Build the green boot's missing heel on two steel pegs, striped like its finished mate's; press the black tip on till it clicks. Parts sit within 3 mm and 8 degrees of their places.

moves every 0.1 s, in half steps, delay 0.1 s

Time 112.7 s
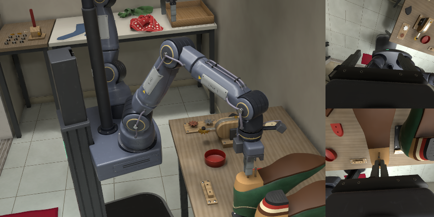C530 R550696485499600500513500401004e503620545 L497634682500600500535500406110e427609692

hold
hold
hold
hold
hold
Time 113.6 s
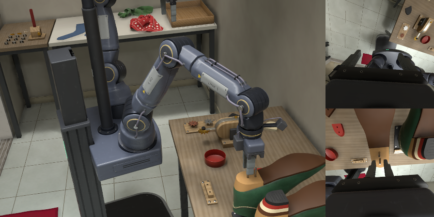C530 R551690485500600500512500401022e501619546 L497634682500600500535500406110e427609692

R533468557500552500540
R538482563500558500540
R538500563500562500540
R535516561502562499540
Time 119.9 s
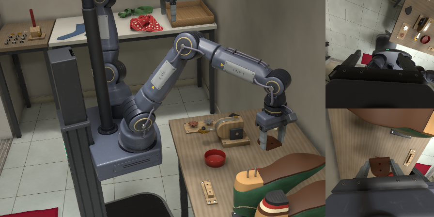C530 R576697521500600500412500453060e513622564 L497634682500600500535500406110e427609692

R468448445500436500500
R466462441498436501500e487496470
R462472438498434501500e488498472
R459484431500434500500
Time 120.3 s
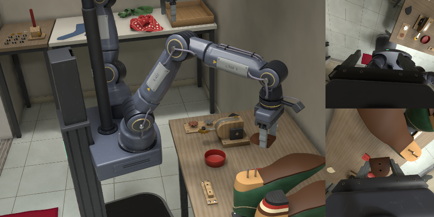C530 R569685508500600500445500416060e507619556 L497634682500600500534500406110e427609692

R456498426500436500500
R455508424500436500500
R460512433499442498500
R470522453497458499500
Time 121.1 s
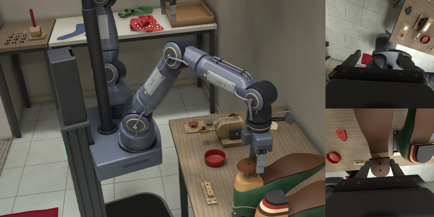C530 R556689486500600500512500401060e505622545 L497634682500600500535500406110e427609692

hold
hold
hold
R498500501
R498504501
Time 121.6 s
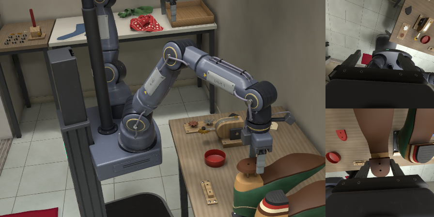C530 R556690486500600500512500401060e505622545 L497634682500600500535500406110e427609692

R496508502
R496508500
R498508501
R498508501
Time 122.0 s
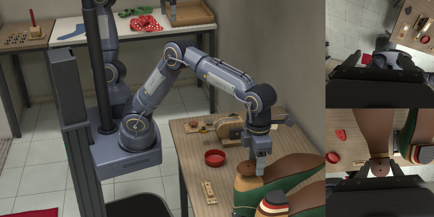C530 R556692486500600500512500401060e505622544 L497634682500600500535500406110e427609692

R498508501
R496508502
R496508502
R498506501
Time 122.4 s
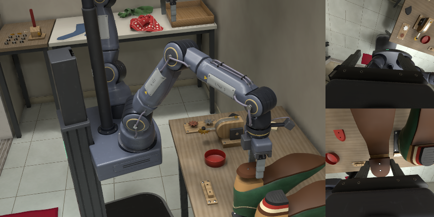C530 R556694486500600500512500401060e506622544 L497634682500600500535500406110e427609692

R498508501
R498508501
R498508501
R496508502
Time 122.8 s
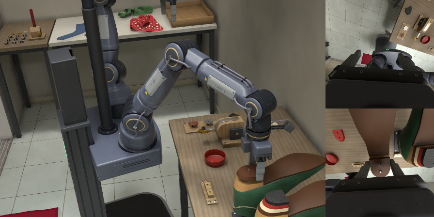C530 R556696486500600500512500401060e506622544 L497634682500600500535500406110e427609692

R496510502
R498508501
R498508501
R498508501
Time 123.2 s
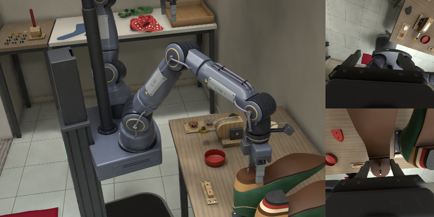C530 R556699486500600500512500401060e507623544 L497634682500600500535500406110e427609692

R496506502
hold
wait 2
R497500499500500500520
hold
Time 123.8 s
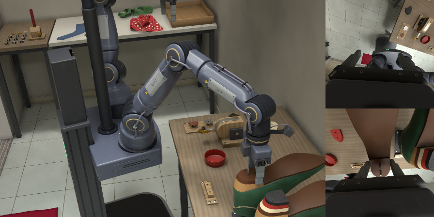C530 R556700486500600500512500401060e507623544 L497634682500600500535500406110e427609692

hold
hold
hold
hold
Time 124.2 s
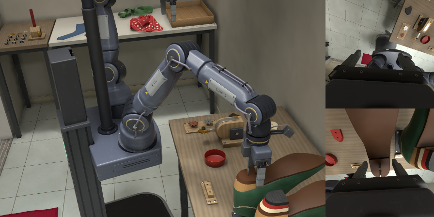C530 R556700486500600500512500401079e507623544 L497634682500600500535500406110e427609692

R496482502
R498454501
R502438513500506500496
R507434532500514500500
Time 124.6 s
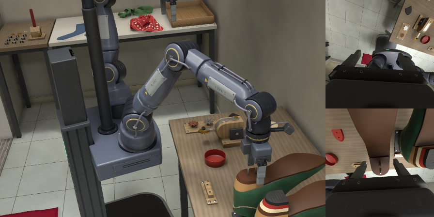C530 R556696486500600500512500401080e506622544 L497634682500600500535500406110e427609692

R515448557500522500500
R524470580500532500500e485478537
R528486596500540500500e485478541
R530492601502540499500e486482538
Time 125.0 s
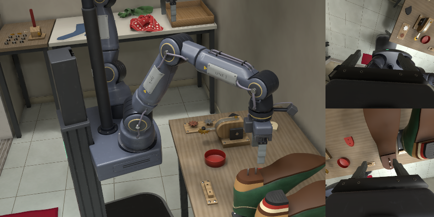C530 R560685497500600500495500400076e502618549 L497634682500600500535500406110e427609692

R530498599500540500500
R529506597500542500500
R527516594500542500500
R530524595502540499500
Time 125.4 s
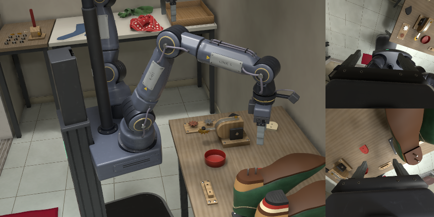C530 R568686521500600500461500408076e500615559 L497634682500600500535500406110e427609692

R528530591502540499500
R529536593500542500500
R528538591500542500500
R529540593502540499500e526514556
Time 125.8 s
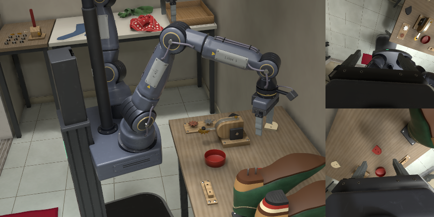C530 R574692539500600500438500421076e503615566 L497634682500600500535500406110e427609692

R527540589502540499500
R528542591500542500500
R528542591500542500500
R528542591501540497500
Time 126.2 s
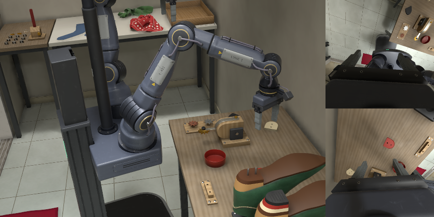C530 R582703561499600500415499448076e511620582 L497634682500600500535500406110e427609692

R528542591501540497500
R527540589500540500500
R527540589500540500500
R528542591502540499500
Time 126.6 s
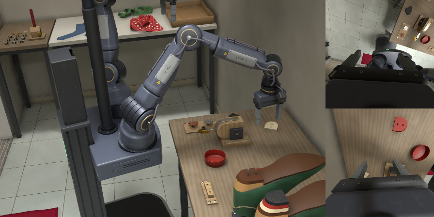C530 R588711579500600500404500472076e515626592 L497634682500600500535500406110e427609692

R530542590502542499500
R528540587502540499500
R527542589502540499500
R527542589500540500500
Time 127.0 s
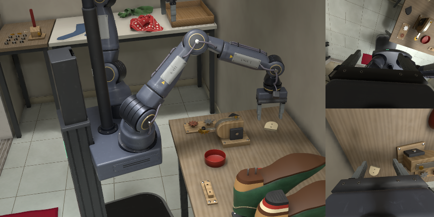C530 R596722601500600500400500507076e522639606 L497634682500600500535500406110e427609692

R527542585499540498500
R526542579501536497500
R519542560502528499500
R510540533502516499500
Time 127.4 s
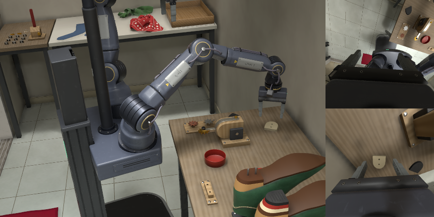C530 R601730618500600500405500532076e526650613 L497634682500600500535500406110e427609692

R504530512502506499500
R499514503
R499502498500500500500
hold
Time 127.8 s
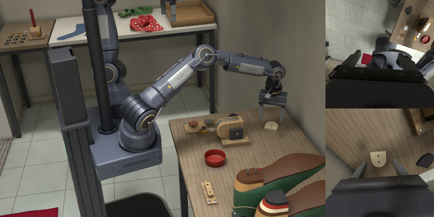C530 R603737623500600500408500539076e528656615 L497634682500600500535500406110e427609692

hold
hold
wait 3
R499498489500502500500e499504503
R501498484
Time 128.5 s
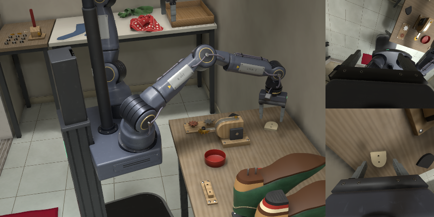C530 R603737622500600500408500539076e528656615 L497634682500600500535500406110e427609692

R501498488
hold
hold
hold
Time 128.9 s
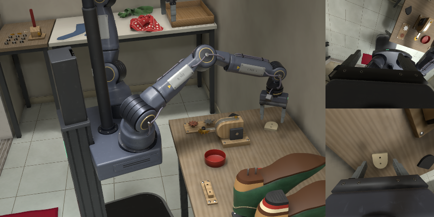C530 R603737620500600500408500540076e528656614 L497634682500600500535500406110e427609692

R497524499
R496546500
R496550500
R497536499501502497500
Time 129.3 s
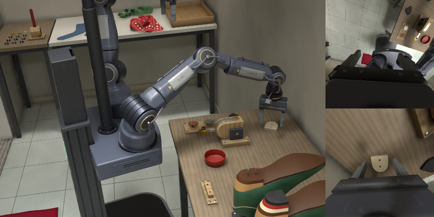C530 R603743620500600500408500540076e529658615 L497634682500600500535500406110e427609692

R499520498
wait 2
R497498499500500500460
R497498499500500500460
R499498498500500500460
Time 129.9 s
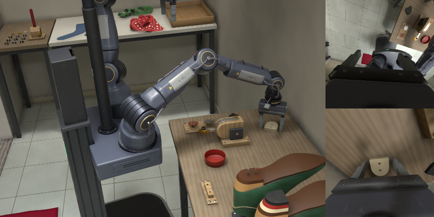C530 R603747620501600500409500541076e529660616 L497634682500600500535500406110e427609692

hold
R497498499500500500460
R497498499500500500460
R499498498500500500490
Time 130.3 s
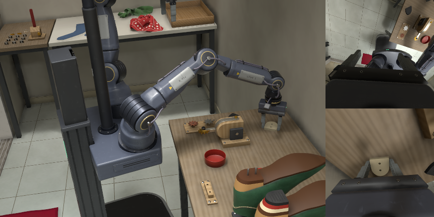C530 R603747620501600500409500541056e529660616 L497634682500600500535500406110e427609692

R499498498500500500490
R497498499500500500490
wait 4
R496470493500496500500
R494442483500490500500
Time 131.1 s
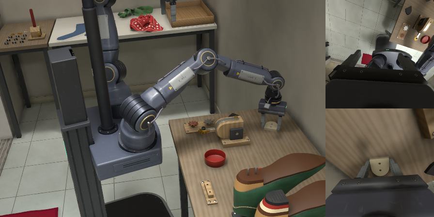C530 R603745620500600500408500539056e529658615 L497634682500600500535500406110e427609692

R487428464500480500500
R479424445500470500500
R478422437500466500500
R478424437500464500500
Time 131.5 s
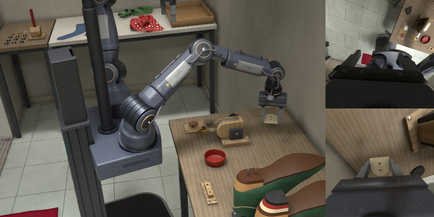C530 R600731611501600500403501523056e526648612 L497634682500600500535500406110e427609692

R479424435500464500500e479448466
R479424435498464501500
R477424436498464501500
R477424436500464500500
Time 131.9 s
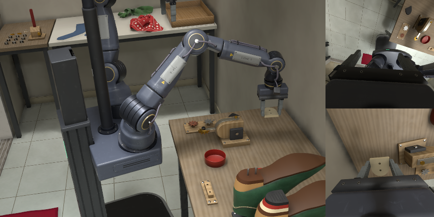C530 R594713596501600500400501493056e519633601 L497634682500600500535500406110e427609692

R476422434500464500500
R477426436498464501500
R477434436498464501500
R476438429500464500500
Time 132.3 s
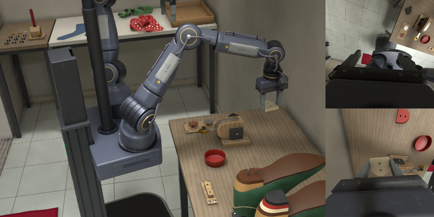C530 R589697582501600500406501465056e512623590 L497634682500600500535500406110e427609692

R473448424500464500500
R472458422498464501500
R470468419498464501500
R469476415500464500500
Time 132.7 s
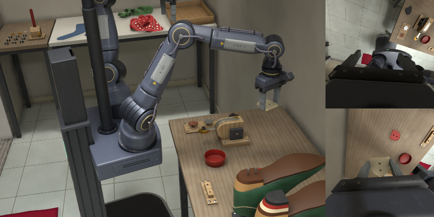C530 R583687565500600500419500441056e507617579 L497634682500600500535500406110e427609692

R469486411500464500500
R467492407500464500500
R467496407500464500500
R466498405498464501500
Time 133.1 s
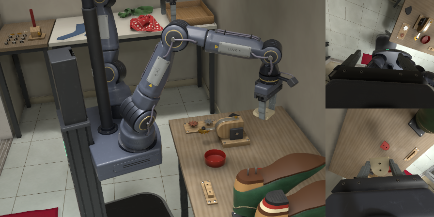C530 R576685545500600501438501421056e502615567 L497634682500600500535500406110e427609692

R466500405498464501500
R467500407500464500500e495500467
R466498405500464500500e497502468
R466498405499464498500e500506469
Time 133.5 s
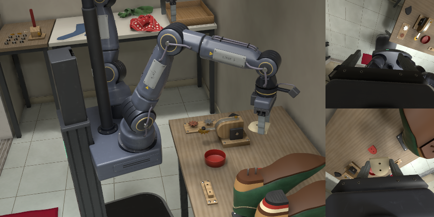C530 R569686524500600501462501408056e501615559 L497634682500600500534500406110e427609692

R465498403499464498500e502508468
R467498407500464500500
R468498404498462501500
R467500407498464501500
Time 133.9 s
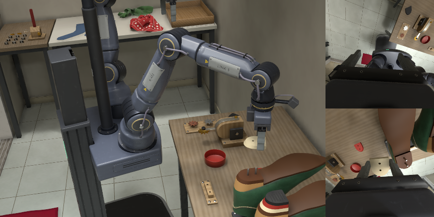C530 R563686505500600501486501401056e501616554 L497634682500600500535500406110e427609692

R467498411499466498500
R470500417499468498500
R481514449500480500500
R489528479498490501500
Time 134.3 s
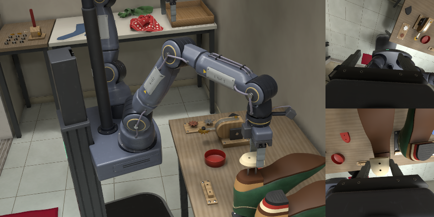C530 R556687486500600501511501401056e505621545 L497634682500600500535500406110e427609692

R496520497
hold
hold
hold
hold
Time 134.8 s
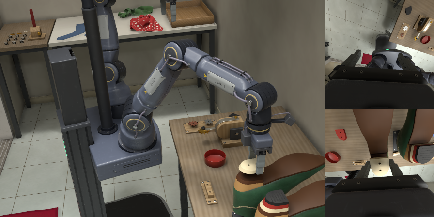C530 R556690485500600500512500401056e506622544 L497634682500600500535500406110e427609692

hold
R496498502
R497498504
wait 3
R496500502
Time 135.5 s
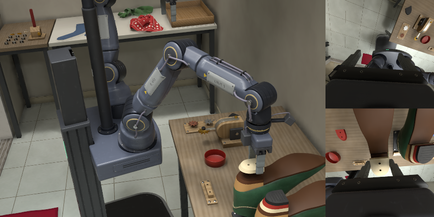C530 R556690486500600500512500401056e505622545 L497634682500600500535500406110e427609692

R496504502502502499500
R496506502
R496508502
R498508501
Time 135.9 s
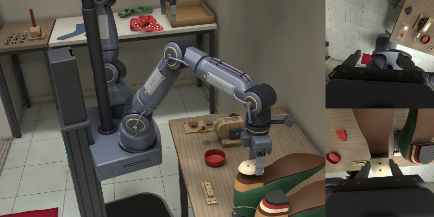C530 R556691486500600501511501401056e505622544 L497634682500600500535500406110e427609692

R498508501
R496506500
R496506500
R498508501
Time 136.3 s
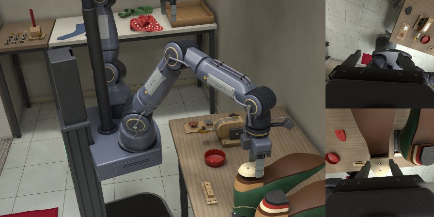C530 R556694486500600501511501401056e506622544 L497634682500600500535500406110e427609692

R498508501
R498506501
R496506502
R496508502
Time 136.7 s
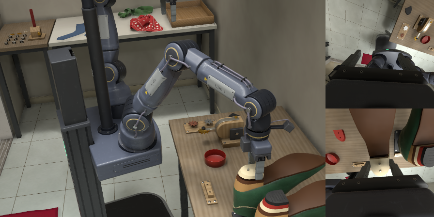C530 R556696486500600501511501401056e506622544 L497634682500600500535500406110e427609692

R498508501
R498506501
hold
hold
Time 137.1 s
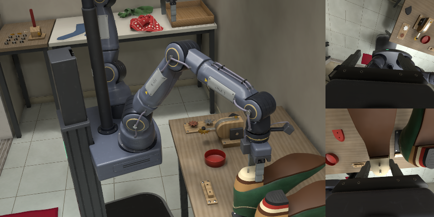C530 R556697486500600501511501401056e507623544 L497634682500600500535500406110e427609692

R496500502499500498520
hold
hold
hold
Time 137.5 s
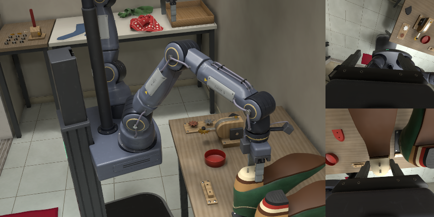C530 R556698486500600500512500401065e506622544 L497634682500600500535500406110e427609692

hold
hold
R497482499
R497454499
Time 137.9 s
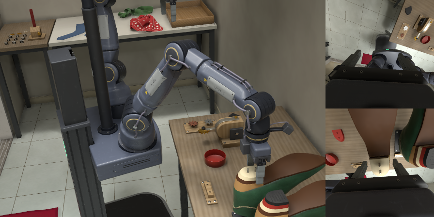C530 R556697486500600500512500401076e506622544 L497634682500600500535500406110e427609692

R502430513500500500496
R507424537
R515436562
R522462580
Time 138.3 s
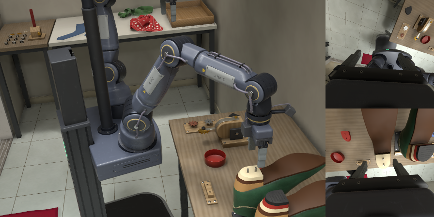C530 R558683491501600500511500401076e503620546 L497634682500600500535500406110e427609692

R524500589
R522536585
R521562577e504494525
R520574571
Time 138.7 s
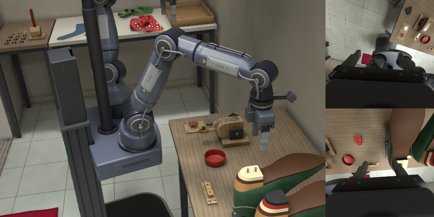C530 R563686509500600500512500401072e499616551 L497634682500600500535500406110e427609692

R519580569
R518582567
R519582564
R519582564
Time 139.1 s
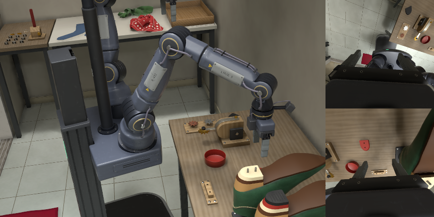C530 R569706526500600500511500401072e504617558 L497634682500600500535500406110e427609692

R518582567
R517580565
R517578561
R515576557500502500500
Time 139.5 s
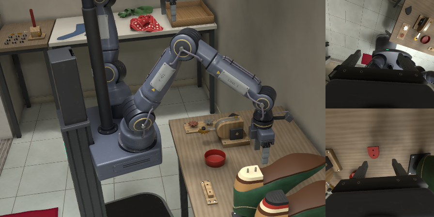C530 R573725540500600500511500401072e513622563 L497634682500600500535500406110e427609692

R511566544
R505554524e531526518
R502536508e521518510
Re508508503
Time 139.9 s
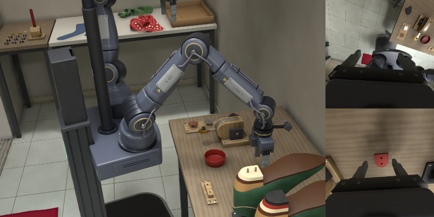C530 R575736546500600500511500401072e519626567 L497634682500600500535500406110e427609692

R498500501
hold
hold
R496520493
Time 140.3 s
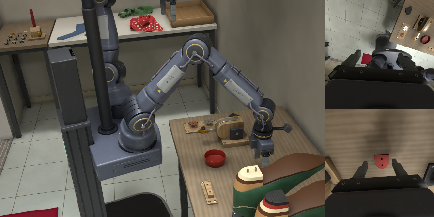C530 R575737546500600500511500401072e520627567 L497634682500600500535500406110e427609692

R494542487
R493546490
R496536496
R497518499
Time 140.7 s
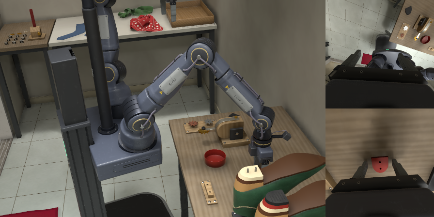C530 R575746544500600500511500401072e523631566 L497634682500600500535500406110e427609692

hold
hold
R498498501500502500460
R498498501500502500460
R497498499499500498460
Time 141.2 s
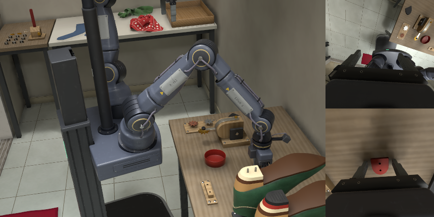C530 R574747544500600500510500400072e525632566 L497634682500600500535500406110e427609692

R499498498
hold
R498498501500500500460
R498498501500500500490
